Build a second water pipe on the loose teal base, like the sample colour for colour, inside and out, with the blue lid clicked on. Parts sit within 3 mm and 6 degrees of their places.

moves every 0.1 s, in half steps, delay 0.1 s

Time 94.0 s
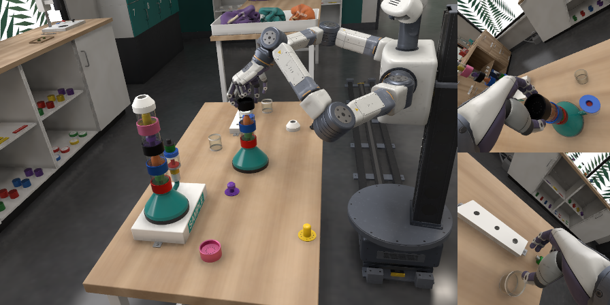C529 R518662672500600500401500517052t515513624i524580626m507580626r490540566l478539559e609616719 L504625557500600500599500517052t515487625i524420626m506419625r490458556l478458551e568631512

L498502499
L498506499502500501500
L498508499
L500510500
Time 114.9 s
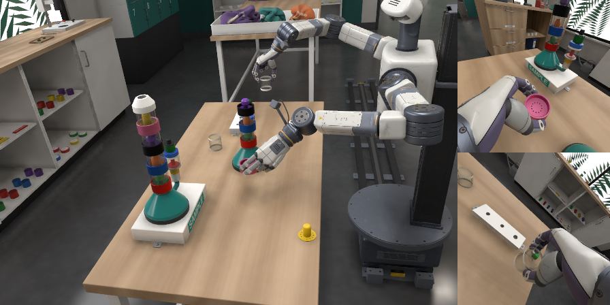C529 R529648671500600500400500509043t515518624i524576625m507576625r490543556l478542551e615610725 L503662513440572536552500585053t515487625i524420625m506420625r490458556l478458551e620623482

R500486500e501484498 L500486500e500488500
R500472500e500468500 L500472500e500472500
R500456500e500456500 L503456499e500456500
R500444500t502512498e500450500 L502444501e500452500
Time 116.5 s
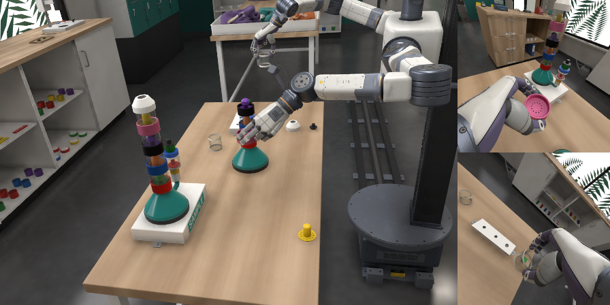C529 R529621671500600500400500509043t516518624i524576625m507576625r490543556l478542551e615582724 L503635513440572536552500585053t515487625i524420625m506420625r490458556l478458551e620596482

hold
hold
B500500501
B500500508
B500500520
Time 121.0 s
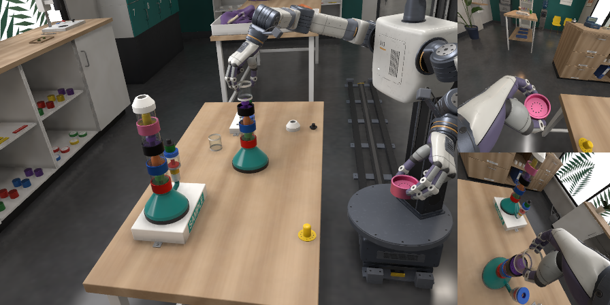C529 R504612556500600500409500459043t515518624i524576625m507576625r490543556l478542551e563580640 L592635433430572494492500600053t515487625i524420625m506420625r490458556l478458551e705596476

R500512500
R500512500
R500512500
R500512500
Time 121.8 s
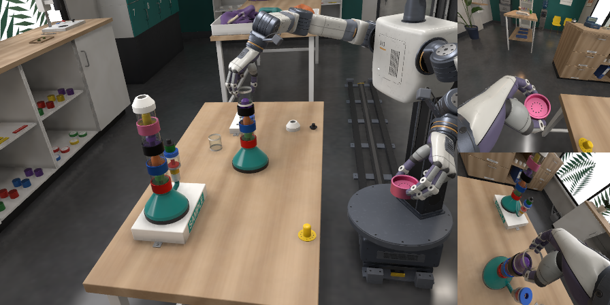C529 R504617556500600500409500459043t515518624i524576625m507576625r490543556l478542551e562583641 L592635433430572494492500600053t515487625i524420625m506420625r490458556l478458551e705596476

R502512501
R502512501
R500512500
R500512500t501508499i500495500m500495499
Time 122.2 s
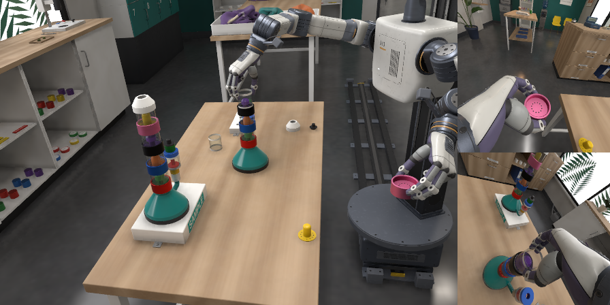C529 R504619556500600500409500459043t515518624i524576625m507576625r490543556l478542551e561584641 L592635433430572494492500600053t515487625i524420625m506420625r490458556l478458551e705596476

Rt500502500i500499500m500499500
R500502500t500499500i500501500m500501500
Rt500497500i500504500m500504500
Rt500497500i500504500m500504500
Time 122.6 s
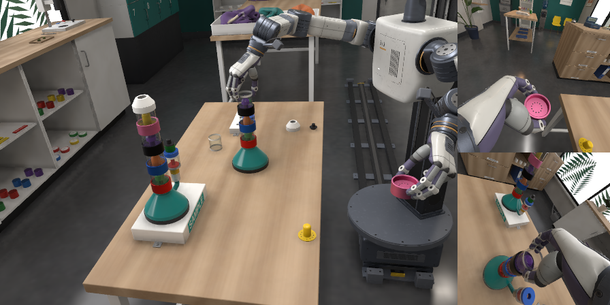C529 R504620556500600500409500459047t515516624i524578626m507577625r490543556l478542551e561584641 L592635433430572494492500600053t515487625i524420625m506420625r490458556l478458551e705596476

hold
Rr500499502l500499502
Rr500497504
Rr500498506l501498505
Rr500499504l501499503
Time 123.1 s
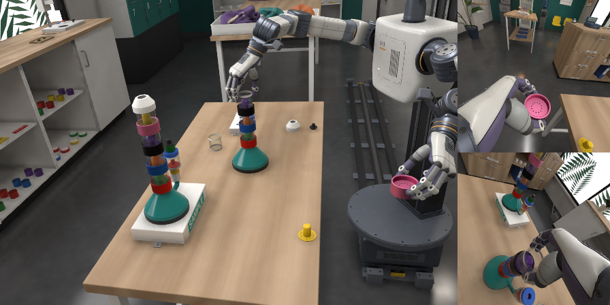C529 R504620556500600500409500459052t515513624i524580626m507580625r490541559l478541553e561584641 L592635433430572494492500600053t515487625i524420625m506420625r490458556l478458551e705596476

hold
Rr500500502l501499503
hold
Rr500500502
R500484500r500500502l500500502 L492494512
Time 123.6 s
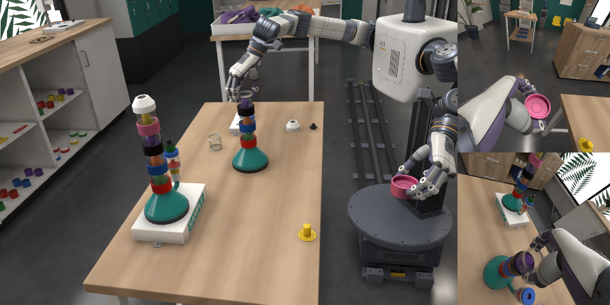C529 R504620556500600500409500459052t515513624i524580626m507580625r490540564l479539558e561584641 L592635433430572494492500600053t515487625i524420625m506420625r490458556l478458551e705596476

R500460500t500501500i500498500m500499500r500500502 L480486530500502500500
R499448511t500504500m500498500 L464478554500508500500
R496452525t501508499i500496499m500496499r500500499l500500498 L452472572500514500500
R491472554498504499500t500503500i500498500m500498500r500500501l501500500 L443468583500520500500
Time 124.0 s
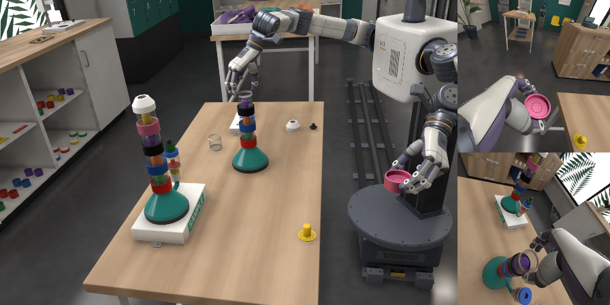C529 R504613557500600500409500458048t515516624i524579626m507579625r490540566l479539559e562580642 L587632440430572497495500600053t515487625i524420625m506420625r490458556l478458551e702598474

R489496584495510497500t500499500r500500501l500500501 L438466588500524500500
R489516606491514496500i500501500m500501500l500500501 L437468589500526500500
R490526614489516495500t500498500 L436468591500526500500
R491534612489518495500 L434470590500528500500
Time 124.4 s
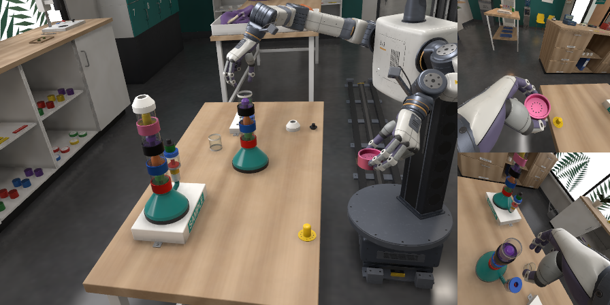C529 R502612574501600495406500465046t515517624i524577625m507578625r490540566l479539560e560581662 L575626458431572508512500599053t515487625i524420625m506420625r490458556l478458551e692603470

R493538611488518496500 L434470588500528500500
R495542607488518496500 L434470588500528500500
R497542608488518496500 L435472588500530500500
R499542609488520496500 L435472588500530500500
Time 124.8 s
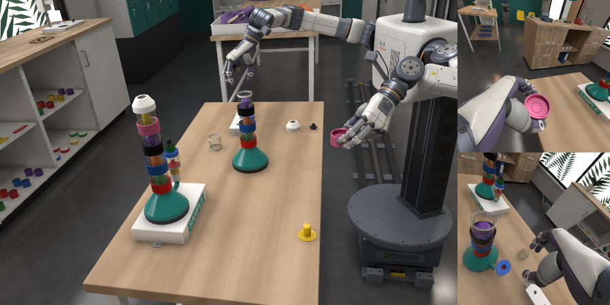C529 R501620596502599487403499477047t515516624i524578625m507578625r490540566l479539560e561587684 L562620477434572521530500595053t515487625i524420625m506420625r490458556l478458551e677609467

R499544609488520496500 L434472588502530501500e412520496
R500544607488520496500 L433474589502530501500
R502546608487520498500 L433476589500532500500
R503546609487520498500 L431476588499532502500
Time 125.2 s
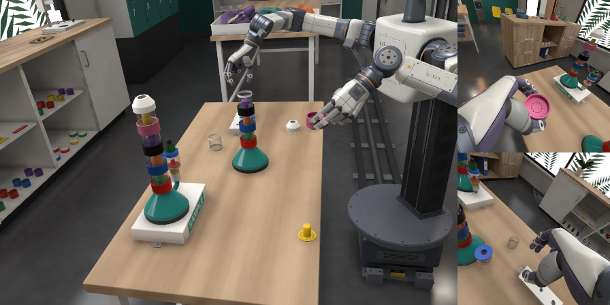C529 R501629617502598478400500491047t515516624i524578625m507578625r490540566l479539560e568594704 L549614495440572535550500587053t515487625i524420625m506420625r490458556l478458551e658613468

R504548607487520498500e553528585 L432476587499530502500
R505548606487520500500 L431478588500530500500
R505548606487520500500 L431480588500530500500
R508548605488520501500 L431482588502530501500
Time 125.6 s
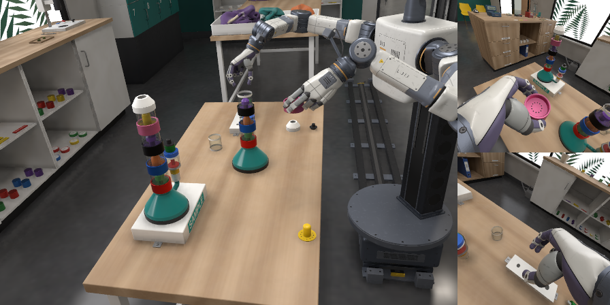C529 R502638638498595469400500505047t515516624i524578625m507578625r490540566l479539560e580600720 L536610514449572547567500574053t515487625i524420625m506420625r490458556l478458551e639615473

R508550605488520501500 L430482590502530501500e414494537
R509550603488518501500 L429484587500528500500
R510552606488518501500 L428484589499528502500
R512552605487518503500 L426490588499526502500
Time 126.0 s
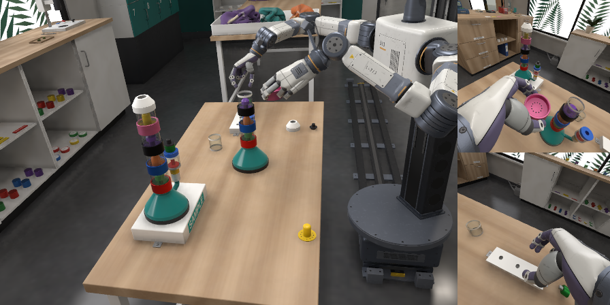C529 R503648659493592462402500518047t515516624i524578625m507578625r490540566l479539560e594606732 L522607532459572556581500559053t515487625i524420625m506420625r490458556l478458551e621614482

R512554605487520503500 L426492588500526500500
R512554600489518504500 L432498582500522500500
R512556600492518503500 L439506572502516501500
R513560594492516503500 L456520552501508503500
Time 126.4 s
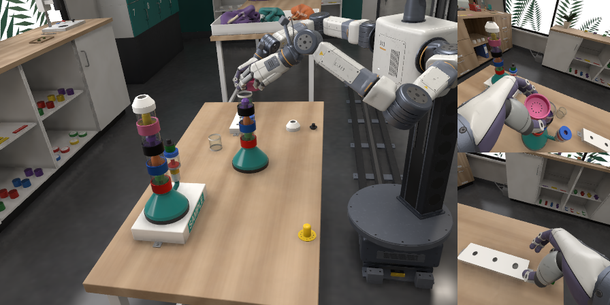C529 R506659679486589456405500531047t515516624i524578625m507578625r490540566l479539560e607608739 L508606550470572562590500544053t515487625i524420625m506420625r490458556l478458551e606613494

R514562583492512503500 L478530527e486506515
R512558560495508502500 L494528508500500500500
R507550530
R502536510
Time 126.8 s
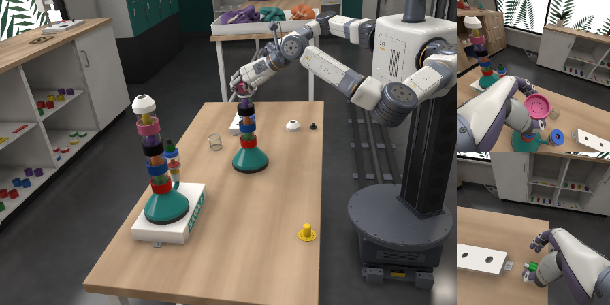C529 R508671694481586453408500538047t515516624i524578625m507578625r490540566l479539560e613609742 L504610555471572563591500542053t515487625i524420625m506420625r490458556l478458551e605614496

R499518502
L500500500
hold
hold
